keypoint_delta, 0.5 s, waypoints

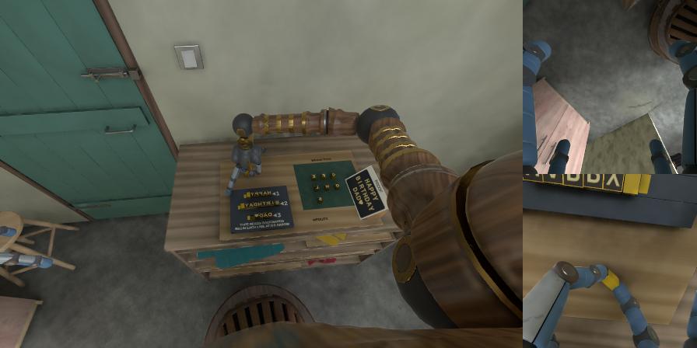R -59 807 573, 0 100 0, -84 0 54, 19, tips 0 -18 179, 145 0 158, 0 20 179, -142 0 161. L -623 546 91, 0 100 0, 96 0 28, 195, tips 0 110 179, 110 0 179, 0 -110 179, -110 0 179. Base. Head -16 55. Camera 846, 0 82 57, 100 0 0

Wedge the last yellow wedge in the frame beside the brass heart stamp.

R501485497486501507513501491t500505498i485500511m500493496r505500505 L500500500500500500500500500 B500500500 E501500
